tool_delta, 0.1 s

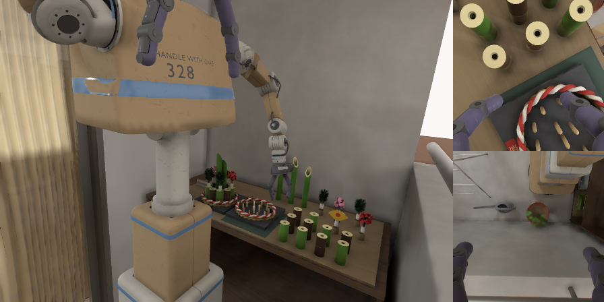R -34 -36 310, 0 100 0, 59 0 81, 126, tips 0 -74 146, 0 74 147. L 264 429 1014, 11 97 -23, -87 -2 -48, 67, tips 0 45 146, 0 -38 147. Base. Camera 560, 1 23 97, 100 -5 0

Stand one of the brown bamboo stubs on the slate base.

R500500500500500500500 L526505510499508506489t500491500i500503500 B500500500
